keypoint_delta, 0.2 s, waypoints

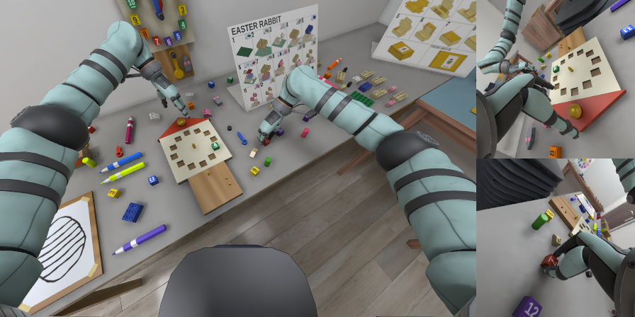R 98 457 334, 1 100 1, -81 1 -58, 9, tips 13 24 105, 13 53 105, 6 37 55. L -212 390 411, -1 100 -1, -87 -1 50, 61, tips 12 10 103, 13 -89 104, 5 -37 65. Base. Head 0 45. Camera 1235, 0 87 50, 100 0 0

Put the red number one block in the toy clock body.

R499492499495500496509501506t501511497i501491497m500501498 L491495500509501494492500505t500493501i500512501m500501498 B500500500 E499500
